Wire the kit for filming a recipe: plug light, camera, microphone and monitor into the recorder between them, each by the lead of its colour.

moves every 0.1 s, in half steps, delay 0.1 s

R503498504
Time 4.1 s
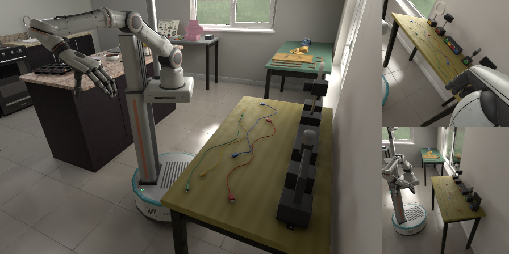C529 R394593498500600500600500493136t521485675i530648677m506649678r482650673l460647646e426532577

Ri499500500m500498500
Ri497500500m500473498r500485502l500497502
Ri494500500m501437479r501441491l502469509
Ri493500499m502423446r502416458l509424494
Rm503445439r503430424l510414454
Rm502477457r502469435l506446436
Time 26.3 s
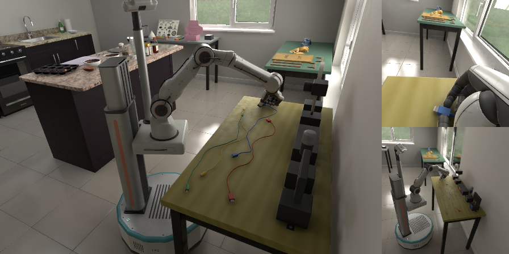C529 R614671618472591532576500565004t525547655i526583657m509561605r486557594l470556584e514573566

Rt500502499i500497499r500500499
Rt501506497i501494496m500500496r500500496l501501497
Rt501510495i502490494m500500495l501501496
Rt500507497i501494496r500500496
Rt500503499i500497499m500500495r500500496l501501496
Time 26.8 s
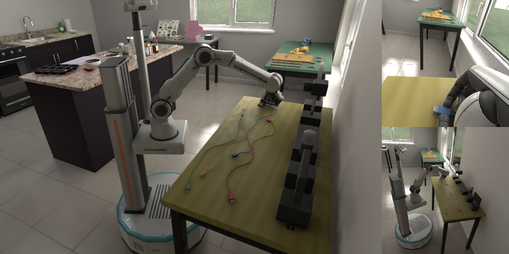C529 R614671618472591532576500565002t525548654i526582656m509561601r486557590l470556581e514573566

Rm500500496r500500496
Rm500500496r499501496l500501497
Rm500500496r499501496l500501497
hold
R502496496500502500500m500500496r500501496l500501497
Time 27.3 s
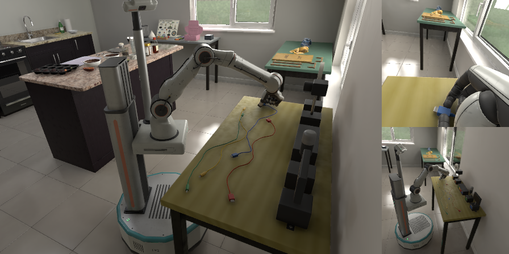C529 R614671618472591532576500565003t525548654i526582656m509562594r486558584l470558576e514573566

R508490493500504500500
R518480484500510500500t500505499i501494498m500501497r500501497l500501497
R529470472500516500500m500502498r500502498
R532464455501522498500
R532462437499530497500m500501499r499502499
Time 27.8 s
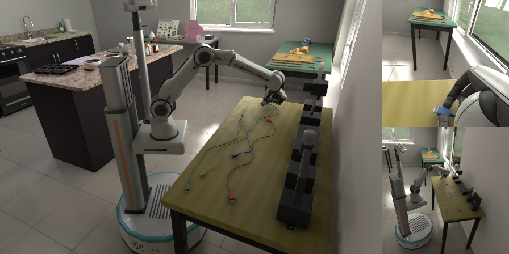C529 R620666613475590535582500557003t524548655i526582657m509563590r486560580l469560572e514573565

R525466428498536499500t501506498i501494497
R517470426500538500500t501507497i501493496
R507480428500536500500t501508497i501492496
R502484430498536499500t502509496i502491495
R497488432498536499500t502510496i502490495
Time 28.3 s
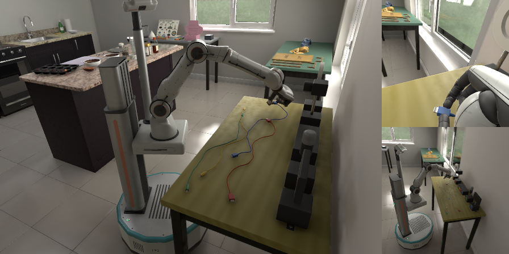C529 R626659594488590541596500527003t524548654i526581657m509564589r485561579l469560572e506567560

R493490435498536499500t501511495i502489494
R489494438498536499500
R488494441498536499500
R488496441497536501500
R487496443497538501500
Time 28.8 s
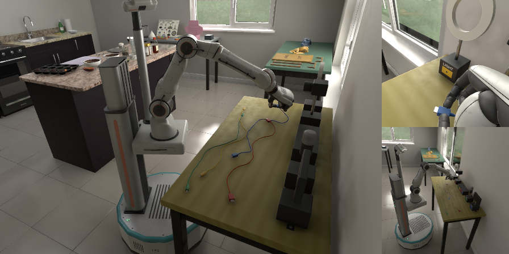C529 R625657577504590543600500492003t524548654i526581657m509564589r485561579l469560572e495560558

R486498445497538501500
R484498444497536501500
R483500446497536501500
R484502448497534501500
R485502453497532501500
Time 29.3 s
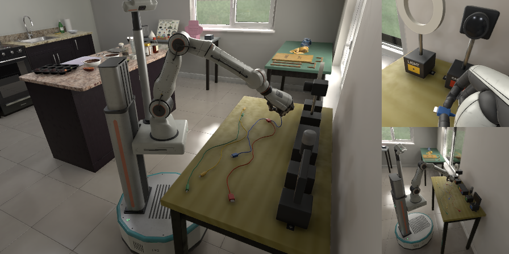C529 R622656560519590539589500455003t524548654i526581657m509564589r485561579l469560572e484556558

R485502456497532501500
R485500457497530501500
R484502459497528501500
R485502457496528500500
R485500457497530501500
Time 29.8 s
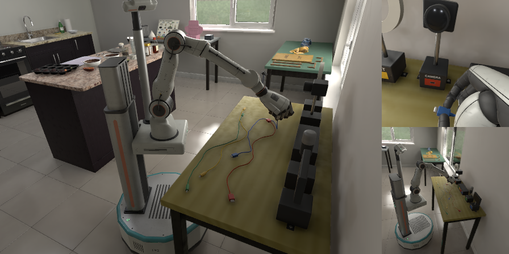C529 R618657548529590532573500432003t524548654i526581657m509564589r485561579l469560572e480554559

R485500453497534501500
R483502448497538501500
R481502447497538501500
R481502447497538501500
R480502449497538501500
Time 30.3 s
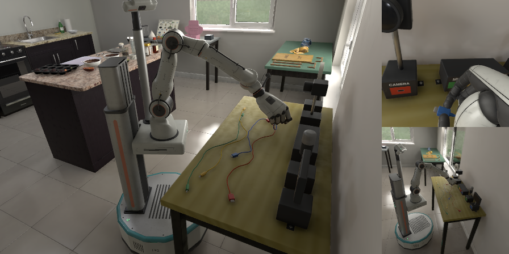C529 R615657536537590522550501413003t524548654i526581657m509564589r485561579l469560572e478554559

R480504449497538501500
R479504446497538501500
R479504446497538501500
R477504445497538501500
R478506443497536501500
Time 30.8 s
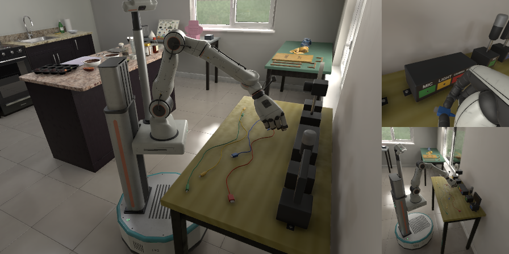C529 R609659520542590508516501401003t524548654i526581657m509564589r485561579l469560572e480554559

R477506441499538502500
R473506439498538504500
R472506436499538502500
R471508434497538501500
R470510426497538501500
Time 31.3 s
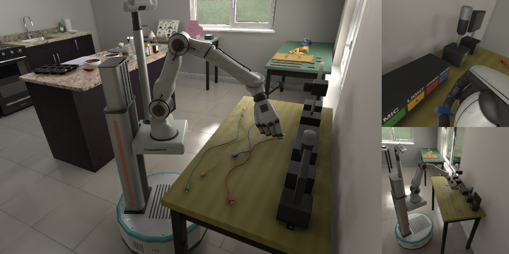C529 R603661503542591493481501402003t524548654i526581657m509564589r485561579l469560572e486556557

R469508426499536502500
R470508428499532502500t502511496
R472508436499526502500
R480506453499518502500
R486502469497512501500t502509497i502491495
